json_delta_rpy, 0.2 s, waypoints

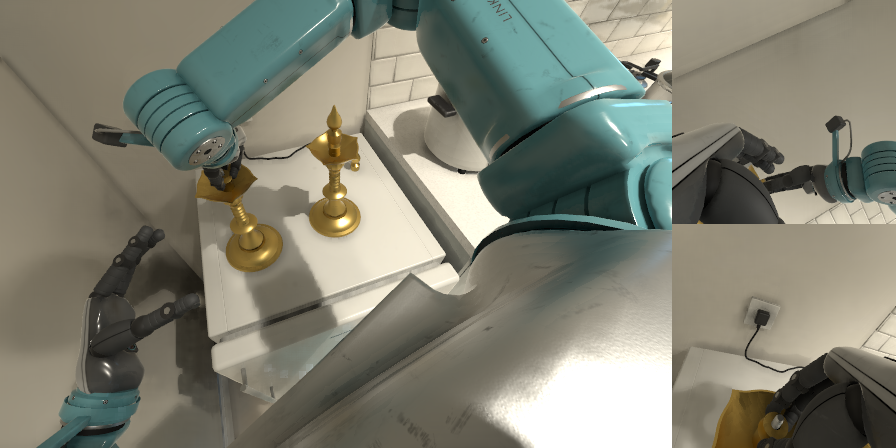R 492 -145 233, 24 14 -96, 60 -80 3, 17, tips 15 28 124, 24 61 126, 6 59 125. L 347 -6 278, 0 -94 35, -100 0 0, 96, tips 15 12 123, 21 -106 124, 4 -106 125. Base. Head -43 53. Camera 104 -50 562, 44 -40 -80, -68 -74 0

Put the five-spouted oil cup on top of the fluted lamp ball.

{"right": {"position": {"x": -0.2, "y": -0.2, "z": 0.0}, "rotation": {"roll": 0.0, "pitch": 0.0, "yaw": 0.2}, "grip": 0.21, "thumb": {"thumb_x": -0.1, "thumb_y": -2.0, "thumb_z": 0.1}, "index": {"index_x": 0.1, "index_y": 2.3, "index_z": 0.1}, "middle": {"middle_x": 0.0, "middle_y": 2.6, "middle_z": 0.1}}, "left": {"position": {"x": 0.0, "y": -0.1, "z": 0.1}}, "base": {"forward": 0.1, "left": 0.2, "turn_left": 0.0}, "head": {"pan": 0.1, "tilt": 0.0}}
